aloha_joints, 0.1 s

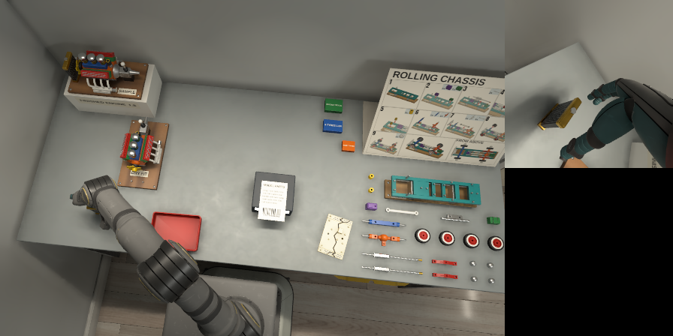R joints -46 30 6 96 26 28 -64, 339 428 106, 14 -8 -99, -3 100 -9, 79, tips 13 -7 104, 18 85 105, 4 86 105. Torso joints 522. Base. Camera 145 -33 1153, 31 3 -95, 11 -99 0
[-0.807, 0.517, 0.113, 1.671, 0.460, 0.490, -1.122, 0.99, 0.013, -0.007, 0.104, 0.018, 0.085, 0.105, 0.004, 0.086, 0.105, 0.522, 0.000, 0.000, 0.000]

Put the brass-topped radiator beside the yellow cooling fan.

[-0.685, 0.558, 0.223, 1.655, 0.604, 0.528, -1.215, 0.98, 0.012, -0.007, 0.104, 0.018, 0.085, 0.105, 0.004, 0.086, 0.105, 0.522, 0.000, 0.000, 0.000]
